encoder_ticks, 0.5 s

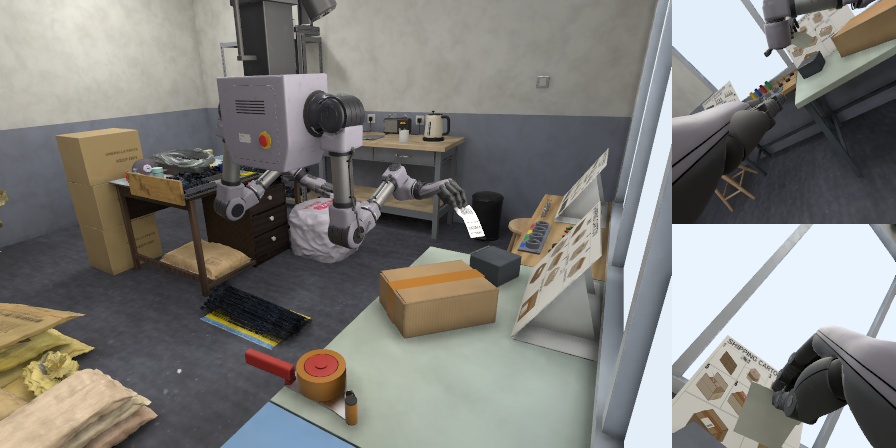R joints -2 -1 120 87 90 -118, 386 -441 230, -2 -82 -58, -1 -58 82, 0, tips 15 41 123, 21 52 125, 5 53 125, -11 49 121, -29 49 109. L joints -11 10 132 55 -87 -48, 359 146 134, 11 -25 -96, -37 89 -28, 29, tips 55 -104 75, 30 -143 97, 5 -154 102, -20 -141 102, -45 -123 84. Torso joints 436. Base. Camera -841 -925 646, 72 60 -35, 63 -78 -3
2026,2033,3413,3034,3067,705,0,15,41,123,21,52,125,5,53,125,-11,49,121,-29,49,109,1924,2167,3546,2679,1056,1498,29,55,-104,75,30,-143,97,5,-154,102,-20,-141,102,-45,-123,84,436,0,0,2048

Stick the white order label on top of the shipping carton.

2025,2033,3413,3033,3067,705,0,16,49,121,21,47,123,5,49,124,-11,48,121,-28,49,109,1923,2168,3547,2680,1057,1498,29,55,-104,75,30,-143,97,5,-153,103,-20,-144,98,-44,-124,84,436,-24,25,1903
